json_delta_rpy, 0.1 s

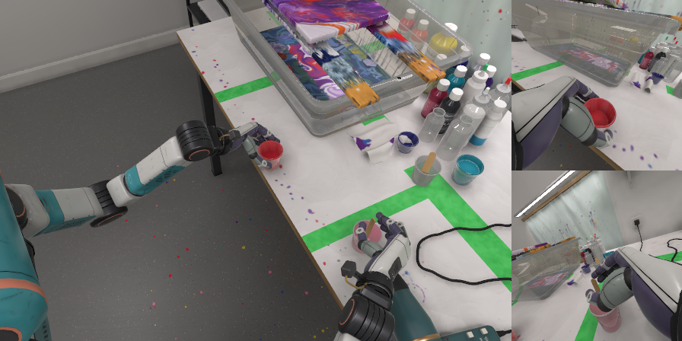R 738 -43 868, 23 89 -40, 96 -13 26, 24, tips 15 28 122, 21 67 123, 4 67 123, -12 68 120, -27 69 108. L 658 260 808, 57 -47 -67, -64 -77 0, 62, tips 15 -8 122, 21 -86 123, 4 -85 123, -12 -85 120, -28 -87 105. Camera 350 -302 1591, 25 54 -80, 90 -43 -1

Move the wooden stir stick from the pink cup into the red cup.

{"right": {"position": {"x": -0.1, "y": -0.1, "z": 0.0}, "grip": 0.26}, "left": {"position": {"x": 0.0, "y": -0.1, "z": 0.0}, "grip": 0.59, "middle": {"middle_x": 0.0, "middle_y": 1.5, "middle_z": 0.0}, "little": {"little_x": -0.1, "little_y": -1.5, "little_z": -1.2}}}
